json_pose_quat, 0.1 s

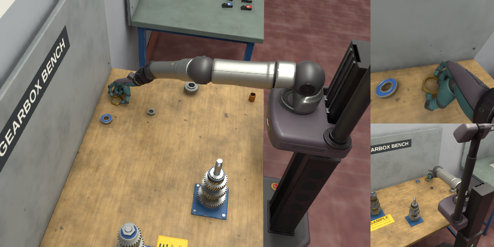R 779 -156 7, 27 46 -85, 86 -50 0, 34, tips 15 13 111, 15 80 111, 6 44 75, -10 40 66, -21 39 60. Base. Camera 389 967 1236, 4 -65 -76, -99 -14 6
{"arm": {"position": [0.779, -0.156, 0.007], "rotation": [0.139, -0.833, -0.478, -0.239], "gripper": 0.034, "thumb": [0.015, 0.013, 0.111], "index": [0.015, 0.080, 0.111], "middle": [0.006, 0.044, 0.075], "ring": [-0.010, 0.040, 0.066], "little": [-0.021, 0.039, 0.060]}, "base": [0.000, 0.000, 0.000]}

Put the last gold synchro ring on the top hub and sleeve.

{"arm": {"position": [0.780, -0.154, 0.004], "gripper": 0.029, "thumb": [0.016, 0.017, 0.107], "index": [0.016, 0.076, 0.107]}}
